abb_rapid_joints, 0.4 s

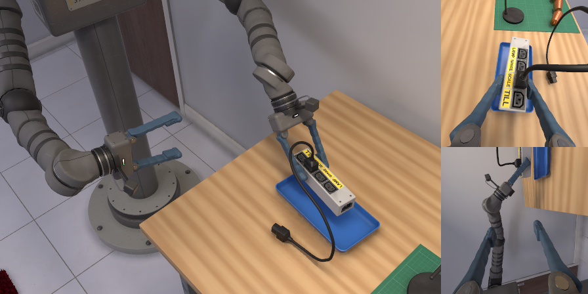R joints 52 16 -20 54 -108 105 -23, 663 -68 215, -2 98 -17, 4 -17 -98, 90. L joints 72 17 -72 46 -148 60 15, 855 194 98, 65 -2 -76, -5 -100 -2, 49. Camera 1418 -371 986, -61 34 -71, 55 83 -7
T_ROB_R: MoveAbsJ [51.5,16.5,-20.2,54.5,-107.7,105.4,-23.0], vmax, fine, tool0;
T_ROB_R: g_MoveTo 89.6;
T_ROB_L: MoveAbsJ [72.0,17.3,-71.5,46.4,-147.9,60.1,14.8], vmax, fine, tool0;
T_ROB_L: g_MoveTo 49.0;

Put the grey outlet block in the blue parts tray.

T_ROB_R: MoveAbsJ [51.4,16.6,-20.1,54.9,-107.7,105.4,-22.8], vmax, fine, tool0;
T_ROB_L: MoveAbsJ [71.5,15.3,-75.4,42.4,-148.2,53.6,23.7], vmax, fine, tool0;
T_ROB_L: g_MoveTo 39.2;
